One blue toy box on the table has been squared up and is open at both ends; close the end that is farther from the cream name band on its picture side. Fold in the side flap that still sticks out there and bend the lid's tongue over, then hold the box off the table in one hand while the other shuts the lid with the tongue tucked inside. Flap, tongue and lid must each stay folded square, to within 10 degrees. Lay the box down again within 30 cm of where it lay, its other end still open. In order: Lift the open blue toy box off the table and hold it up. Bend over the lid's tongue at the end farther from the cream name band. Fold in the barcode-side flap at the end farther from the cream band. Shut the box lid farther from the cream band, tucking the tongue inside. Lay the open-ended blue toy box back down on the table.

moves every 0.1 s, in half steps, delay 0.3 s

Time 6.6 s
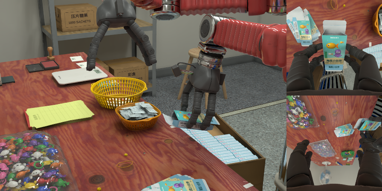C522 R488560456511590459596502529126t518426647i518574647m482574647r482426647e518538548 L533599462477597501490497599052t518534646i518466647m482466647r482534646e576534388

R548510449 L519464459498520530500
R544514464 L518466460498518527500
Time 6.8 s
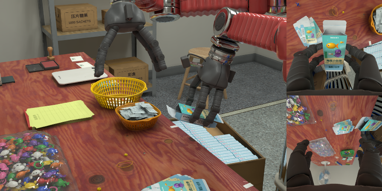C522 R493562448511590459596502529126t518426647i518574647m482574647r482426647e518538544 L534593458467594502498497600052t518534646i518466647m482466647r482534646e579531381

R535516480 L514472465499514523500
R526514493 L511480478499510517500
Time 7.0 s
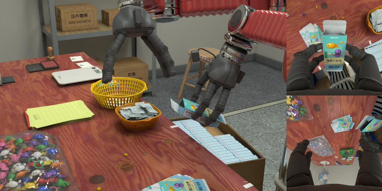C522 R498563442511590459596502529126t518426647i518574647m482574647r482426647e517538540 L536590453457590505505497600052t518534646i518466647m482466647r482534646e583528374

R518508497 L507486488499506510500
L504490495499504504500
